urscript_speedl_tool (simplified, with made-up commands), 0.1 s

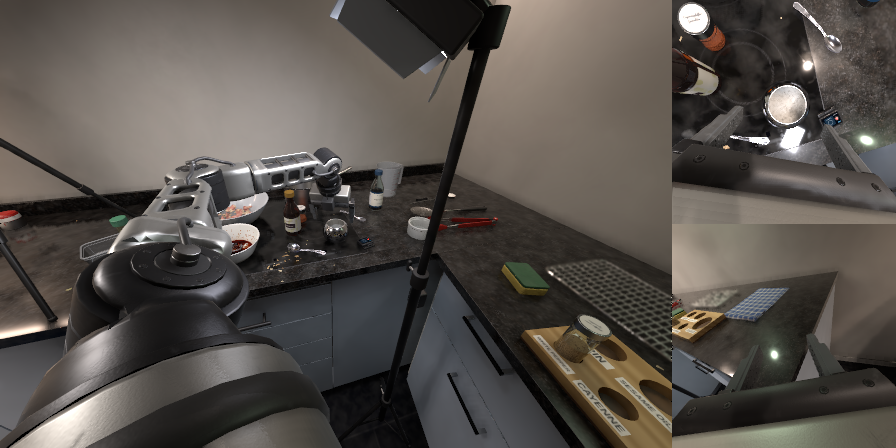R 473 342 -444, 75 31 58, 61 0 -79, 62. L -9 364 627, 7 94 33, 98 0 -20, 109. Base. Head 55 32. Camera 473, 0 53 85, 100 0 0

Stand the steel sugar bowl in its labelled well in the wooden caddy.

right: speedl(in_tool([0.000, 0.000, 0.000, 0.00, 0.00, 0.00]), a=5)
right: rq_move(111)
left: speedl(in_tool([-0.005, -0.004, 0.073, 0.00, 0.00, 0.00]), a=5)
left: rq_move(3)
set_base([0.000, 0.000, 0.00])
set_head([0.00, 0.00])
